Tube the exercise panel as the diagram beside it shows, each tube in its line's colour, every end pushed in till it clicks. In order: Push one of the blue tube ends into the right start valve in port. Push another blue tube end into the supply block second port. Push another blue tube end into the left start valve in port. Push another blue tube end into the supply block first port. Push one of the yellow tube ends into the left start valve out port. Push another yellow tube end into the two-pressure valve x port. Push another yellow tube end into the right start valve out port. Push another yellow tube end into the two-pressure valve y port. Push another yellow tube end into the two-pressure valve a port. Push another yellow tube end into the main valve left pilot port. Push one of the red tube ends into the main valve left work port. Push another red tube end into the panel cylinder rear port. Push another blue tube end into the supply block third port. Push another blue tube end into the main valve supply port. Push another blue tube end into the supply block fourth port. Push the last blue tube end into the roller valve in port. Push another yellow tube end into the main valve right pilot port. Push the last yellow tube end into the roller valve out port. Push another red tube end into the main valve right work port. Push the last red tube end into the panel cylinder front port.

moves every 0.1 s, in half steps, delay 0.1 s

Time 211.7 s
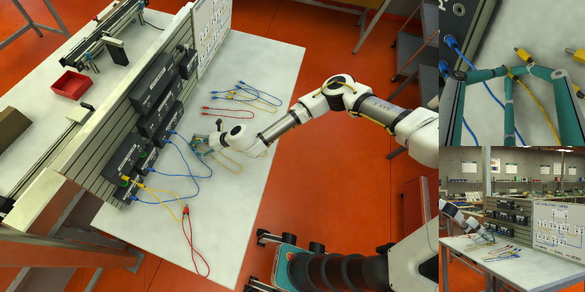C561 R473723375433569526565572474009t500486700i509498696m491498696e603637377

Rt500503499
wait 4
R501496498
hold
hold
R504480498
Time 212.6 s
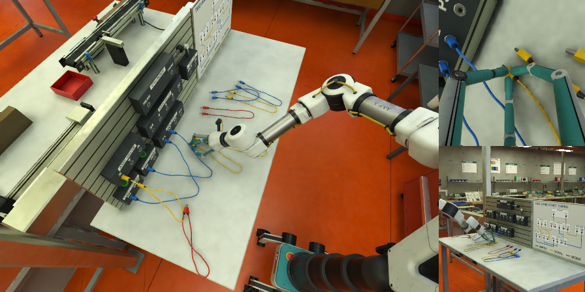C561 R473723375433569526564572474008t500487699i509499696m491499696e603637377

R507464497
R511436505
R517416511
R520386510
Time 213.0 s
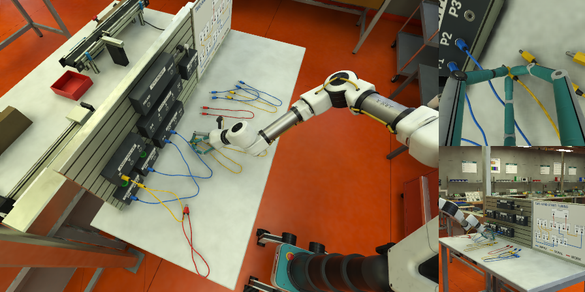C561 R474716376433569527564572474008t500487699i509499696m491499696e604635379

R518372495
R505378463
R487400430
R468438397
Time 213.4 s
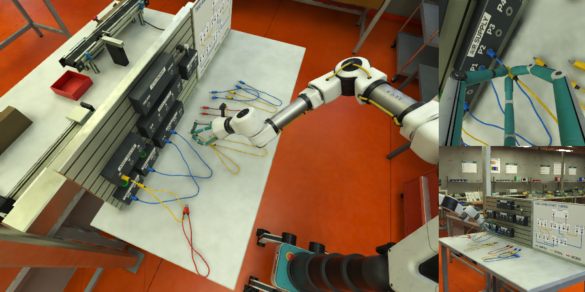C561 R476697374433569526564572474008t500487699i509499696m491499696e609625383

R453470376
R444498365
R436514369
R424544400e402536438
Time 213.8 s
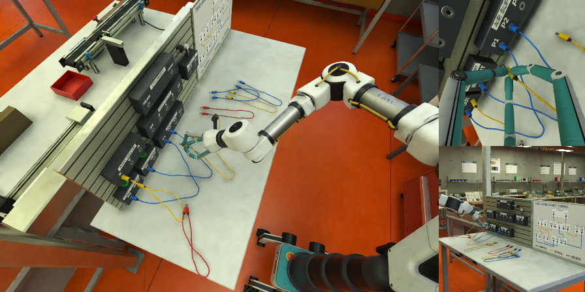C561 R468692354433569526565572474008t500487699i509499696m491499696e597627379

R414566438e413540435
R412566477
R419548501
R436524511
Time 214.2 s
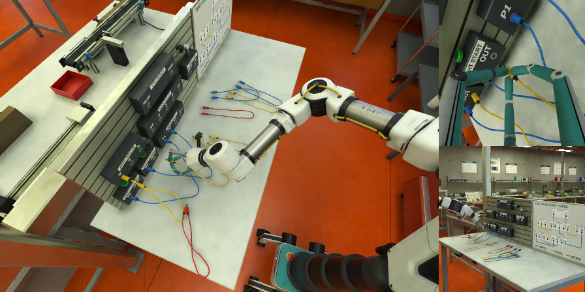C561 R453702344433570527565572474008t500487699i509499696m491499696e582633368

R455508512
R474498507
hold
hold
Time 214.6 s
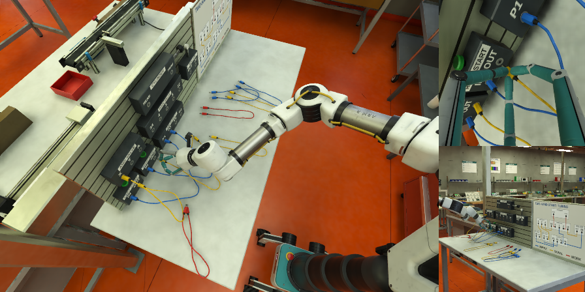C561 R445704347433570526565572474008t500487699i509499696m491499696e576635363

hold
R497498501499502497500
R492500502
R486498503
R483498504
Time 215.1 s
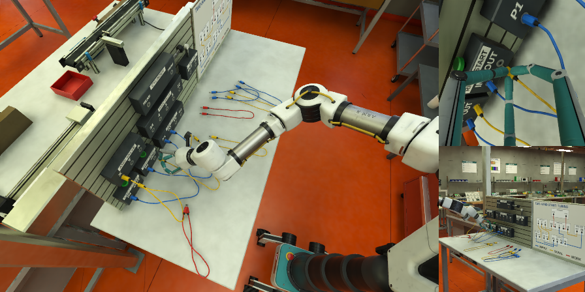C561 R445704347434570527565571474008t500487699i509499696m491499696e575634363

R485496502
R485494502
R486494503
R486494503500500500500
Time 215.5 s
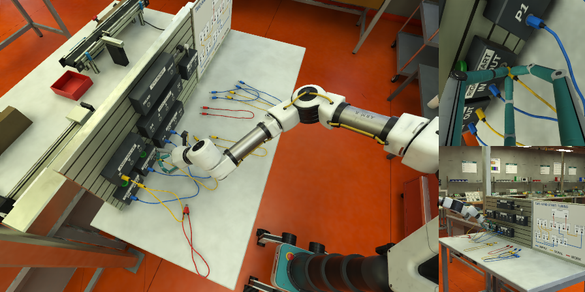C561 R442705348434571527565571473008t500487699i509499696m491499696e573634361

hold
R492496502
Rt500498501
Rt500497501
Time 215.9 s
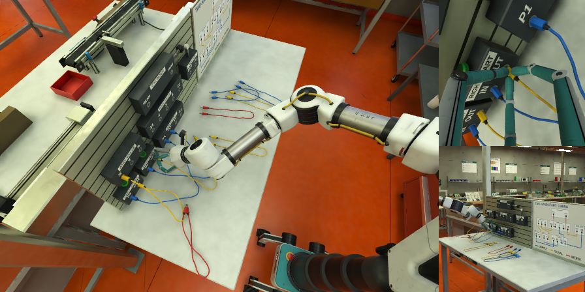C561 R441704348435571526566570473007t500488699i509500696m492500696e572634361

Rt500496502
Rt500498501
R497496501501500503500t500500499i490498496m510497496
R501498498503500507500t500502499i500500501m500500501
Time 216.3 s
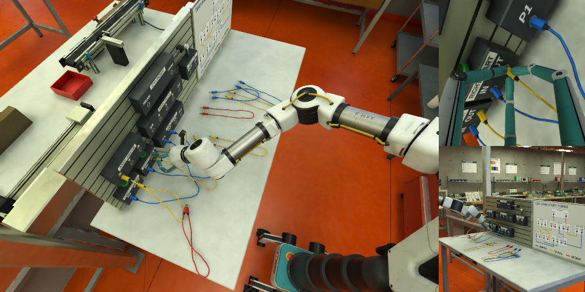C561 R441704348435571526566570473009t500484701i509500696m492500696e572634361

R506502499509500520500t500501499i501500500m499500500
R508510498516500538500t500499500i501500500m499500500
R512516496521500556500t500497500i502501499m498501499e551580494
R512520496526500567500i502501500e552592481
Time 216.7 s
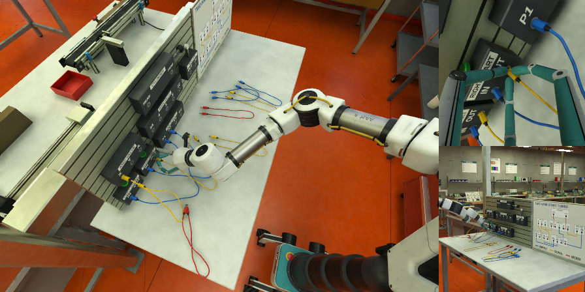C561 R440704349426560530556580477011t500485700i510500696m490501696e574638361

R512522493527498569500i501501500e542592467
R511524490524498563500m501501500
R511520490519498552500
Rm502503501
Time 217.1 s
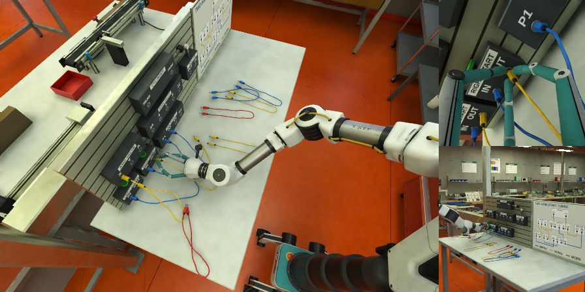C561 R441706349410525537523597491015t500483700i512501696m487500696e581652357

R505504496506498516500i499500500
R502498497
hold
Rm502500499
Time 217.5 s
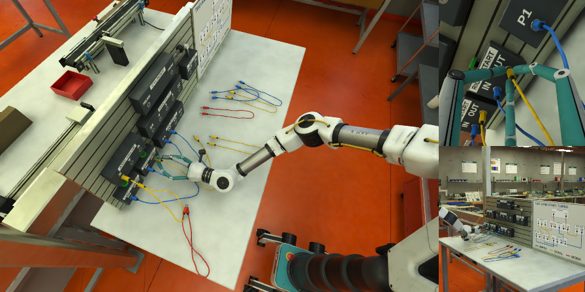C561 R441706349408514537513599495015t500483700i512501696m488503697e582657353

Rt500502500i503507503m498506502
Rt500506500m497506503
hold
R500494496t500501500i500501501m499501501
Rt500506497i491495497m509495497
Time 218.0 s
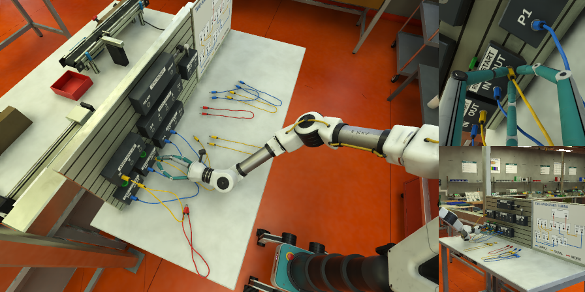C561 R441706349408514537513599495018t500488700i515508699m485508700e582657353

R499496497t500515494i480489492m520489492
R496496500t500523490i472484486m528484486
R492496502t500523490i471484485m529483485
R486494503
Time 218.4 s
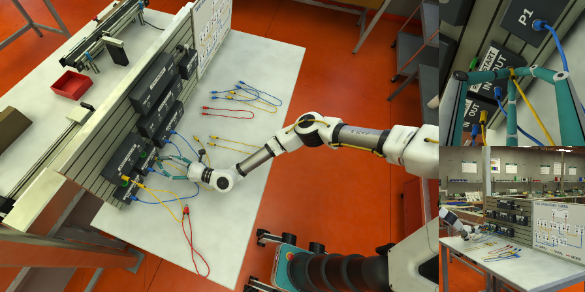C561 R441706348408514537513599495007t500491698i509505698m491506698e582657353

R481494507
R475494510i472483486
R472494511
R469496511
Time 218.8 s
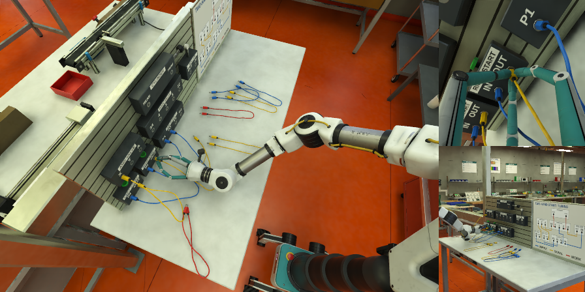C561 R440706349408514537513599495006t500493697i509506697m492506697e581657352

hold
hold
R488498504
R499498502
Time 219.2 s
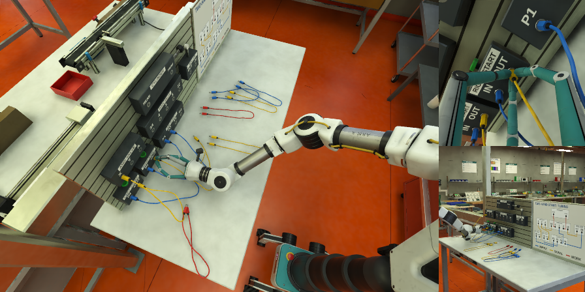C561 R439705349408514537513599495006t500493696i509506697m492506697e580657351

R506498499
R508498498
R507498497
R507498497
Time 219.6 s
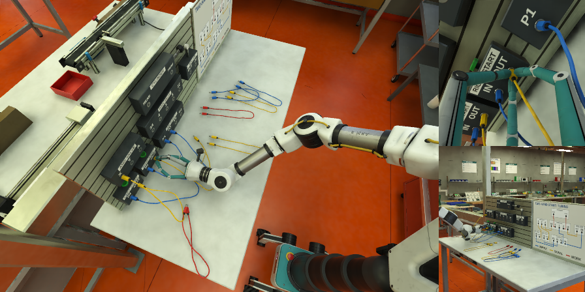C561 R439706349408514537513599495006t500493697i509505698m492506697e581657352

hold
hold
Rm527483486
Rt500515494i478487490m521487490
Rt500499499i495497497m505496497
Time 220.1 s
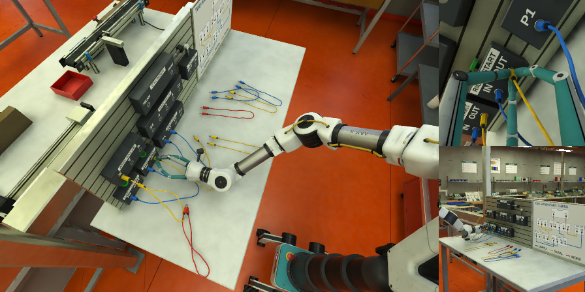C561 R439706349408514537513599495006t500492697i509505698m492506698e581657352

Rt500486502i509505501m490504501
Rt500484503i512507502m487507502
Rt500486502i513508502m487508502
Rt500495501i506504501m491506502
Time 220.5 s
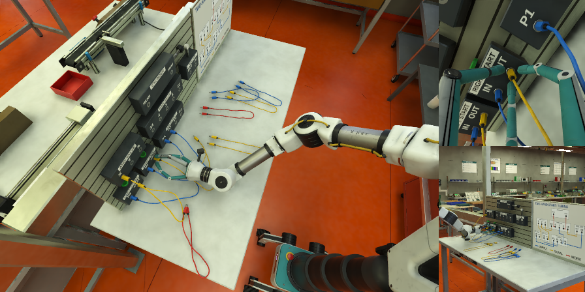C561 R440706349408514537513599495031t500477699i518510699m481510699e581657352

Ri501501500m494504501
Rt500501500
R510492492m499501500
R522484488m501500500
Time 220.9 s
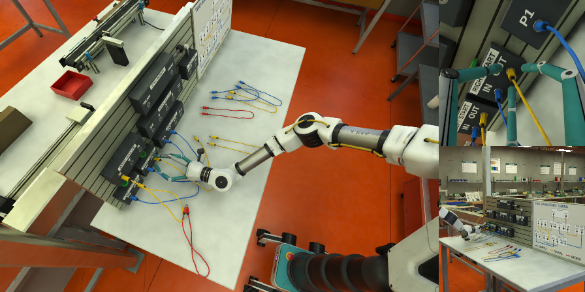C561 R440706349408514537513599495040t500475700i522512700m475515700e582657352

R544474483m502499500
R567466481498500499500
R599472490495504490500m503498499e567482562
R626482507490508479500e584472573
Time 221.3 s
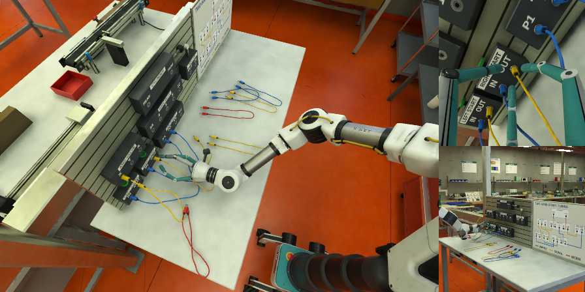C561 R447702347408515537514599494039t500475699i522512700m476514700e586656356

R629490544484514466500e586454581
R612494578477518457500e577438577
R584498606475520451500
R565502617472520447500
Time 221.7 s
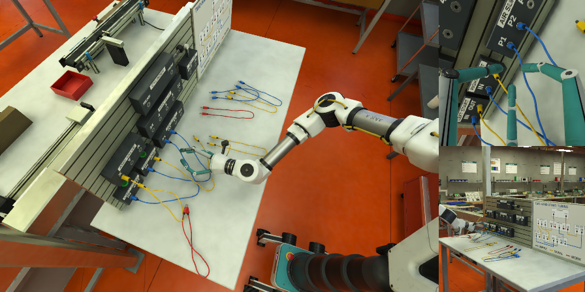C561 R468702355416536541532593482037t500475699i521512700m478513699e600650369

R556516606475518451500
R551532587479516458500
R543542558484512469500
R534538540491510477500
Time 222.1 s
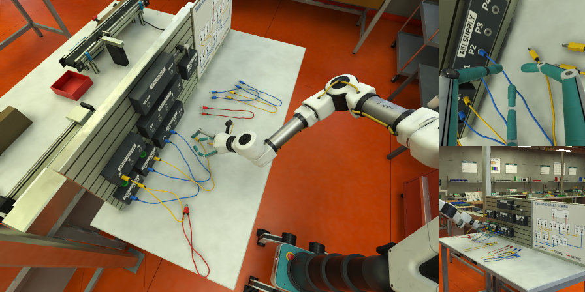C561 R479708373434563541552578465037t500475699i521512700m478513699e606638378

R519524522494506487500
R511512509
hold
hold
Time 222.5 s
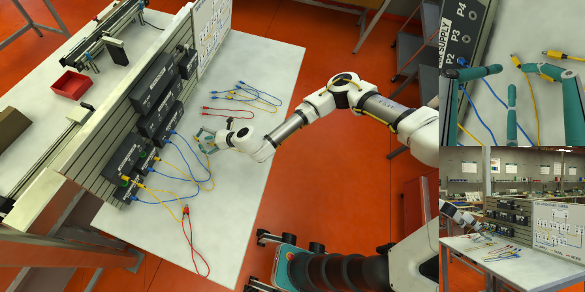C561 R483712377440569541557573461037t500475699i521512700m478513699e607636379

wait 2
R492506505500508500500t500504500i496498500m503498500
R481514514500518500500t500505500m504498500
R470526521501528498500t500505500i496497500m504498500
R466532528501532498500t500501500i500499500m499500500
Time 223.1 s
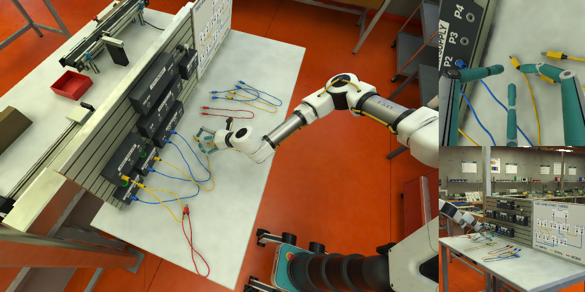C561 R482714378442569543555572458031t500479699i519511699m481511699e605638377

R469534523501526498500t500506498i492495497m507495498
R479530518500518500500t500501500i498499500m501499500
R489526510t500504499i495498499m504498499
R497518505t500509498i489494497m510494497
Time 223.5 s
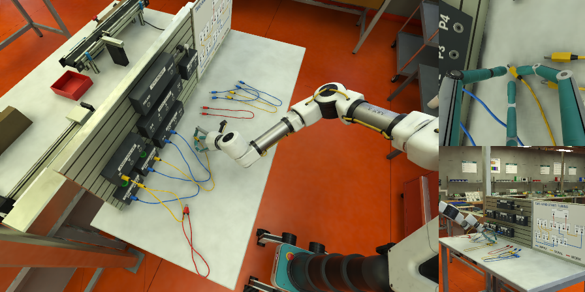C561 R477720383450570552549572450019t500484698i513507698m486508698e596642372

R499510502t500499501i502501501m499501501
Rt500495502
Ri507506503
Rm496504502
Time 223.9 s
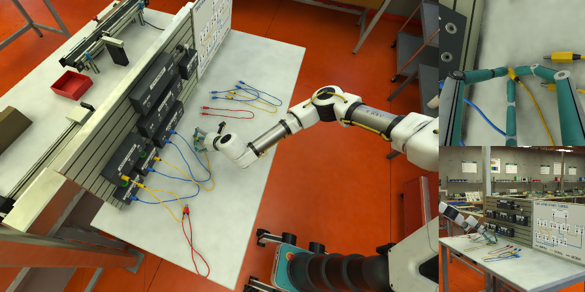C561 R476722384451569552548572450017t500484699i513506699m486506698e595644370

Ri505505502m496505502
Rm496505502
Rt500505500i480490492m520490492
hold
Ri483492493m517492493
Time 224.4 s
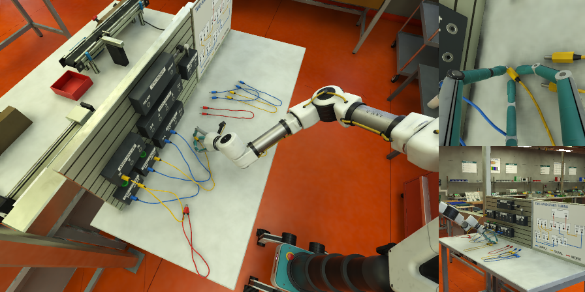C561 R476722384451569552548572450016t500483700i512506698m488506698e595644370

Ri488501497m512501497
hold
hold
Ri489501497m511501497
hold
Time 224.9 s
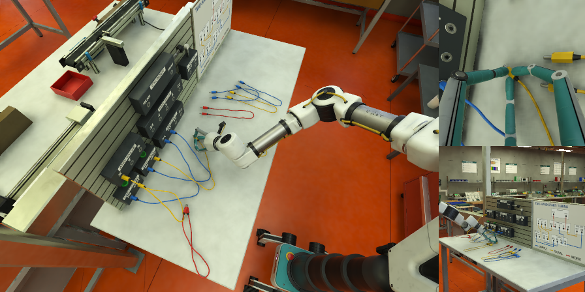C561 R476723384451569552548572450008t500487700i509501697m491501697e595644370

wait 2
Ri480492491m520492491
hold
Ri480493491m520493491
Ri480497492m520496492
Rt500501499m520497492
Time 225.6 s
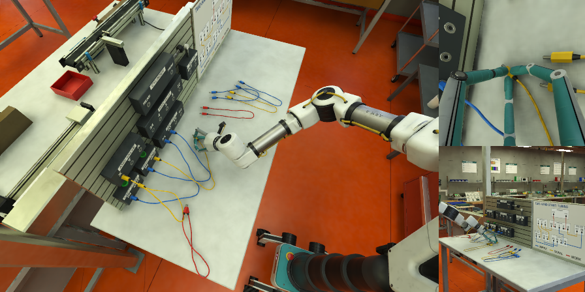C561 R476723384451570552548572450008t500486700i509498697m491498696e595644370

Rt500502498
hold
hold
hold
R502480497500504500500
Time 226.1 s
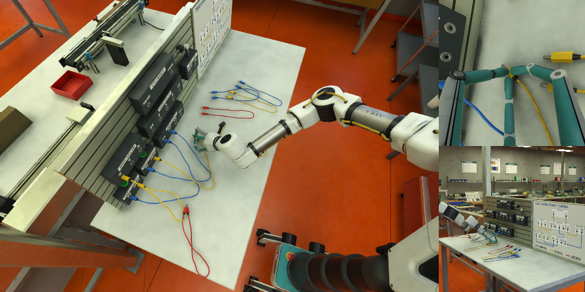C561 R476723384451570552548572450008t500487698i509498697m491499696e595644370

R503460495500506500500
R506428487500504500500
R509400482e507458526
R511370471500498500500e510446533
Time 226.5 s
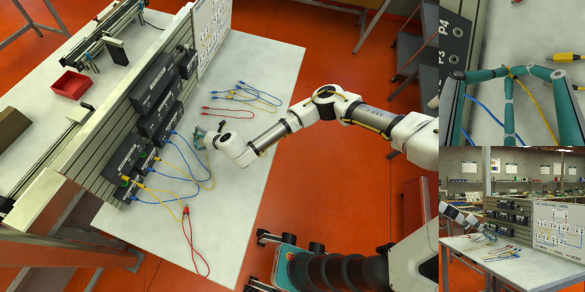C561 R477718384452570553547572448008t500487698i509498697m491499696e595642371

R510352461501494498500e507440530
R496360431501488498500e493448519
R480380402501480498500
R462412374500476500500
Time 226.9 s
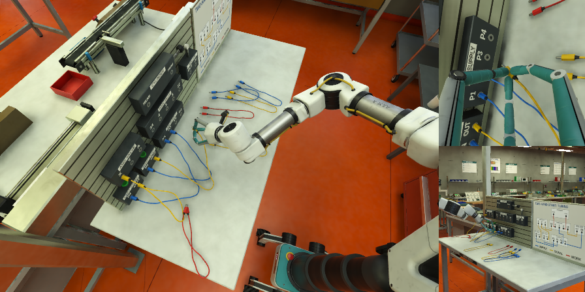C561 R478695378450569552548572450008t500487698i509498697m491499696e596633376

R453434358500472500500
R449450349500470500500
R446454347500468500500
R446454347500468500500
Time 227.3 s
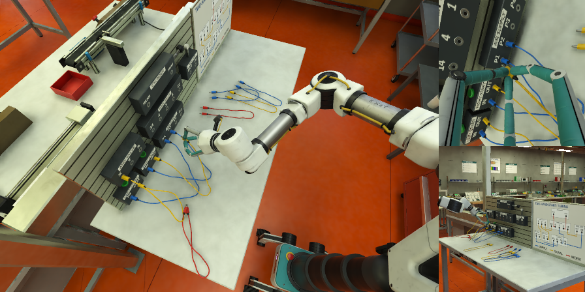C561 R470682355443570543556572458008t500487698i509498697m491499696e587631373

R441454351500468500500
R424452369500470500500
R405454397500474500500
R396464443500482500500
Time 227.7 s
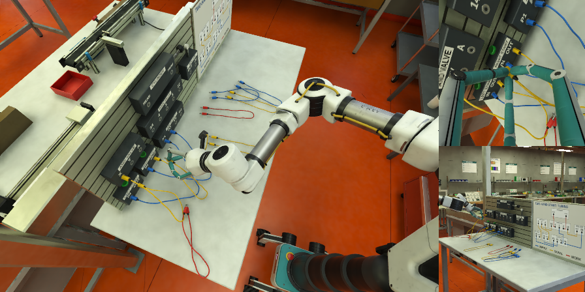C561 R458675330436570532563572469008t500487698i509498697m491499696e574630364

R401476484499490502500
R423488510
R444492517
R469496511
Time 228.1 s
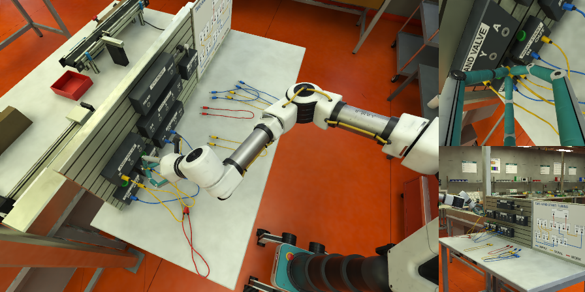C561 R441671324434570527565572474008t500487698i509498697m491499696e564626356

hold
hold
hold
hold
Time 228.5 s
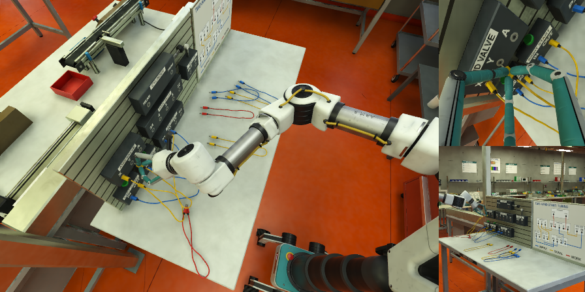C561 R437671325433570527565572474008t500487698i509498697m491499696e562626355

hold
hold
hold
hold
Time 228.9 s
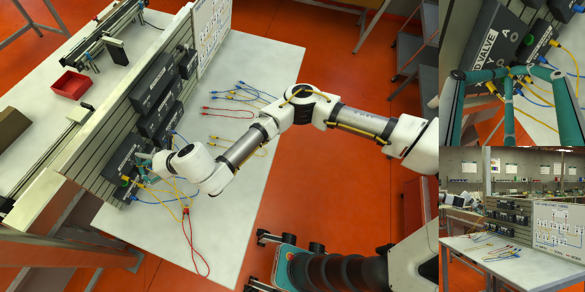C561 R437671326433569527564572474008t500487698i509498697m491499696e562626355

R498498499500500496500
R493500500498500492500
R487498501
R483496504
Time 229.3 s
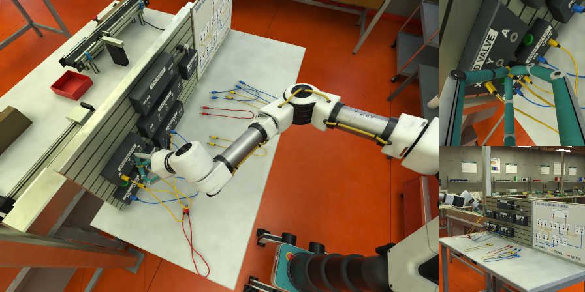C561 R436671326435571526566570474008t500487698i509498697m491499696e561625354

R485494505
R485494505
R486494503
R486494503t500499503
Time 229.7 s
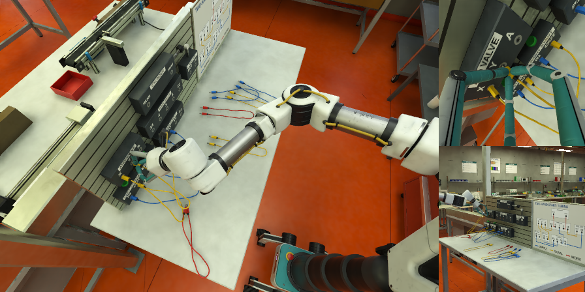C561 R434671327436572526567569473007t500488698i509499697m491499696e560624353

R489496502500500500500t500498503i480495492m520495492
Rt500499501
Rt500500499
Rt500501497
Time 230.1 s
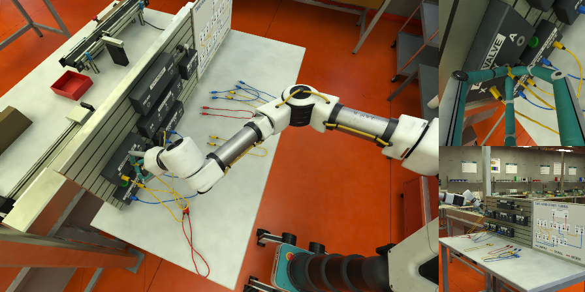C561 R432671327436573526567569473008t500486700i509500697m491500696e559624352

Rt500501498
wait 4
R500498500502500504500t500500501i490497497m510497497
R503500499504500512500t500500499i500500501m500500501
R506508499511500531500t500499500i501500500m499500500
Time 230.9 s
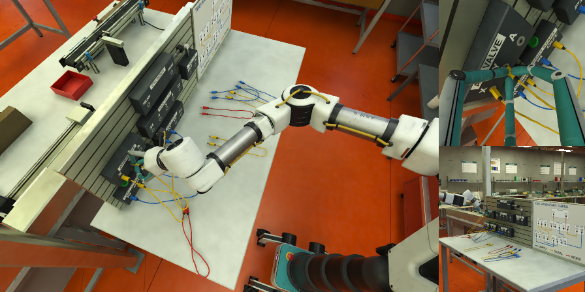C561 R432671327436572526567569473008t500487698i509500697m491500697e559624352

R508516498520500551500t500498500i501501500m499501500
R513522494526500567500t500499500
R514524492529500573500m500501500
R513524491529500570500e544588490
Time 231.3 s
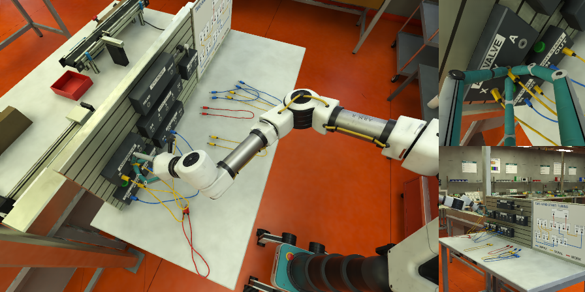C561 R432671328421553532549585480011t500486698i510501697m489500697e565633355

R510522492524498560500
R508516491516498541500m502503499
hold
Ri500501499
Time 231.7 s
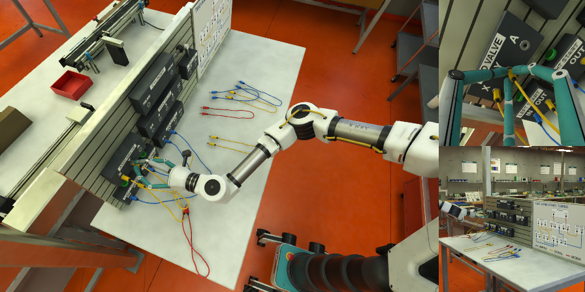C561 R433672328409518537517598494012t500486698i511500697m488499697e571645352

Rm503503500
Ri498502499m503503500
Rm503502500
R501496498t500501502i502508503m497507503
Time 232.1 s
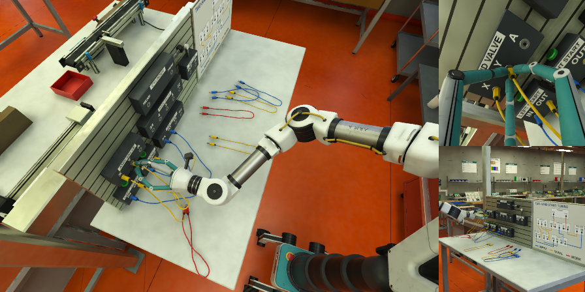C561 R433673327408514537513599495013t500486698i513501697m489503697e571646352

R501494498499500502500m496505503
R500494500t500502501
Rt500502499i497499499m502498499
Rt500510496i486492495m514492495
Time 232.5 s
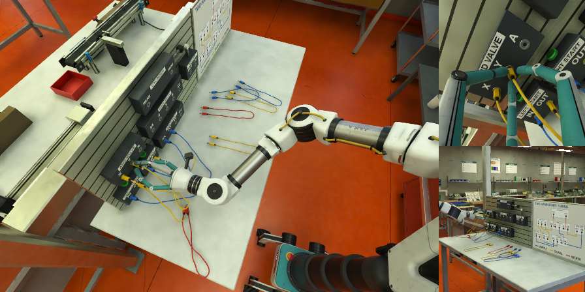C561 R433672327408514537513599495018t500487700i514508700m486508700e571646352

R497496498t500503500i496497500m504498500
R493496500t500498501i502501501m498501501
R487494501t500508497i490494496m510494496
R482494505t500518492i478487489m523486489
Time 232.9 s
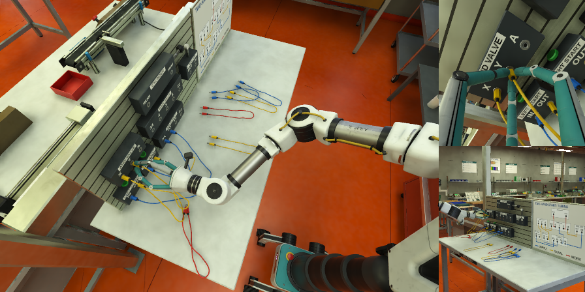C561 R432672328408514537513599495011t500489699i510506699m489507699e571646352

R481494504t500523490i471483485m529483485
R479496508t500521491
R476498508
R477498509t500519492m528482485
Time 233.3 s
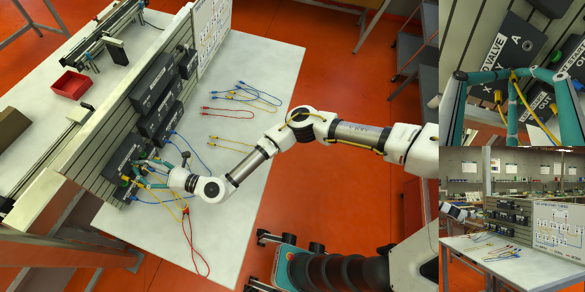C561 R430672328408514537513599495006t500493697i508506697m491507698e570646351

hold
R491498504
R503500499
R509500496
